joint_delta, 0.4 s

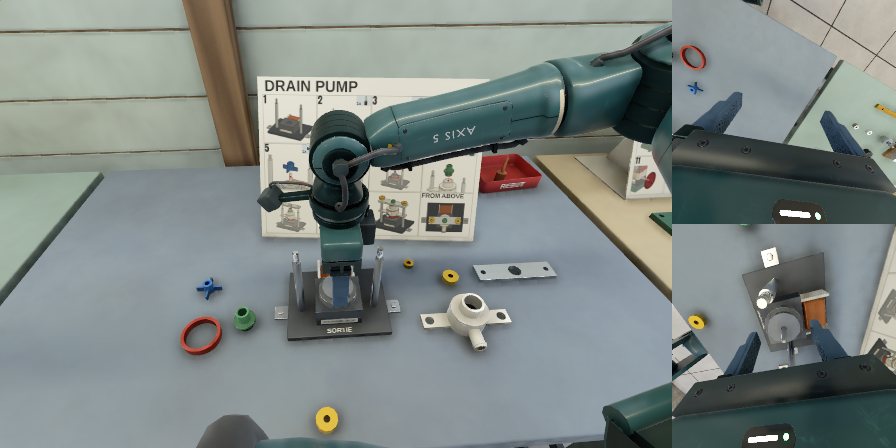R joints 105 34 -109 112 -83 76 -3, 405 -109 888, 0 0 -100, 98 -20 0, 70. L joints 105 71 -86 108 101 -106 39, 401 348 1014, 0 0 -100, 0 100 0, 110. Torso joints 329. Base. Head -16 42. Camera 110 -23 1264, 72 -20 -67, -27 -96 0

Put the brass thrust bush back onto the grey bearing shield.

R560546532480574566431460 L498501499501499502500500 T502 B500500500
